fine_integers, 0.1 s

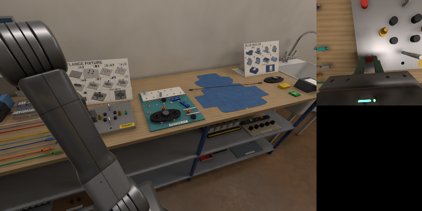R 538 70 44, 21 -4 -98, -17 -99 0, 24. Camera -92 -38 627, 69 -35 -63, -45 -89 0
53789,6956,4405,30942,-2678,3279,2441

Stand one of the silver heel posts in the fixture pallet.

53824,6937,4924,30943,-2676,3274,3141
